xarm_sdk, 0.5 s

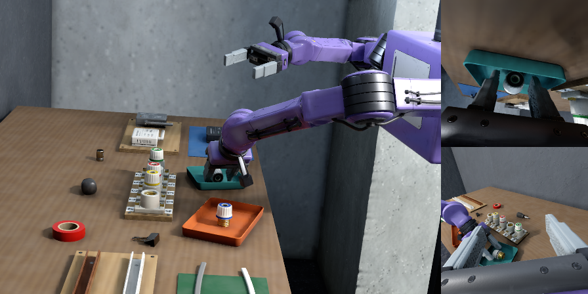R 474 -235 1064, 82 54 -16, 56 -82 13, 94. L 546 -73 828, 9 -67 -74, 99 13 0, 46. Camera 864 1572 1412, -18 -94 -29, -98 17 7
right.set_servo_cartesian([473.9, -235.1, 1064.3, 141.9, -78.1, 72.2])
right.set_gripper_position(850)
left.set_servo_cartesian([546.1, -73.0, 828.4, -180.0, 42.4, 97.3])
left.set_gripper_position(420)

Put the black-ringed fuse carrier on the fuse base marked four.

right.set_servo_cartesian([473.7, -235.0, 1064.3, 141.6, -78.1, 72.4])
left.set_servo_cartesian([546.0, -73.1, 826.1, -180.1, 42.4, 97.3])
left.set_gripper_position(390)
